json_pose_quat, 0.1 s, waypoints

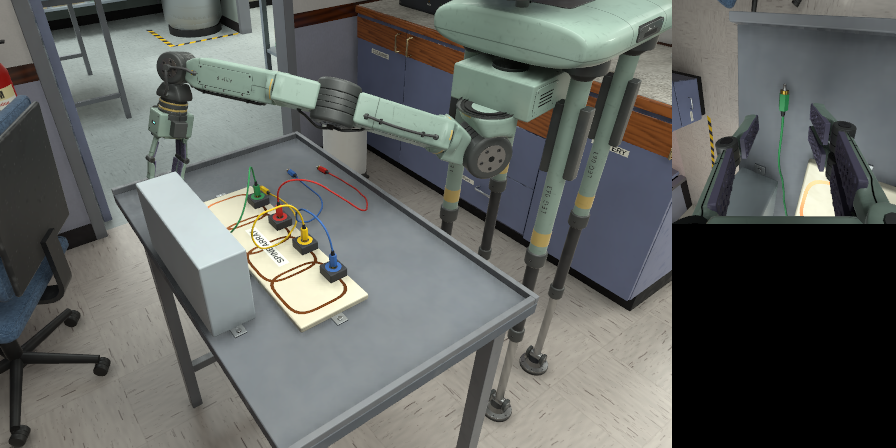R 778 -493 915, 34 -1 -94, -94 0 -34, 54. Base. Camera 1191 581 1531, -54 -61 -59, -74 67 -2
{"arm": {"position": [0.778, -0.493, 0.915], "rotation": [0.120, -0.695, 0.699, -0.124], "gripper": 0.054}, "base": [0.000, 0.000, 0.000]}

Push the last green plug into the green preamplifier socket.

{"arm": {"position": [0.780, -0.493, 0.910], "rotation": [0.117, -0.693, 0.700, -0.124]}}
